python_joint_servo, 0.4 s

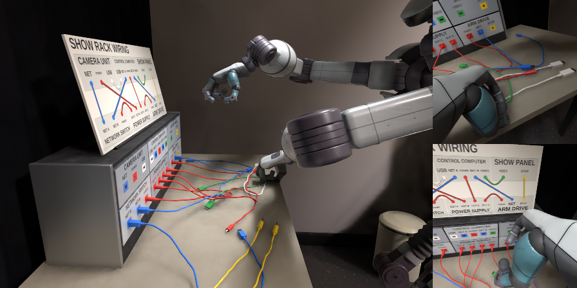R joints 120 51 -79 114 58 -74 100, 782 -122 1134, 19 44 -88, 91 -41 0, 21, tips 24 29 134, 25 87 135, 9 54 93. L joints 107 17 -107 116 29 -73 115, 575 -199 797, -2 -28 -96, -100 8 -1, 0, tips 25 -55 132, 27 -72 134, 9 -54 85. Torso joints 422. Base. Camera 697 960 1275, 8 -96 -26, -100 -8 -1
right.servo_j([2.090, 0.891, -1.382, 1.995, 1.016, -1.300, 1.737])
right.gripper.move(0.021)
right.move_thumb(0.024, 0.029, 0.134)
right.move_index(0.025, 0.087, 0.135)
right.move_middle(0.009, 0.054, 0.093)
left.servo_j([1.860, 0.292, -1.873, 2.025, 0.498, -1.270, 2.014])
left.gripper.move(0.000)
left.move_thumb(0.025, -0.055, 0.132)
left.move_index(0.027, -0.072, 0.134)
left.move_middle(0.009, -0.054, 0.085)
torso.move(0.422)
base.move(0.000, 0.000, 0.000)

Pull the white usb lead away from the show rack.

right.gripper.move(0.022)
right.move_index(0.025, 0.088, 0.135)
left.servo_j([1.854, 0.286, -1.871, 2.037, 0.499, -1.287, 2.020])
left.move_thumb(0.027, -0.065, 0.126)
left.move_index(0.030, -0.061, 0.129)
left.move_middle(0.009, -0.055, 0.079)
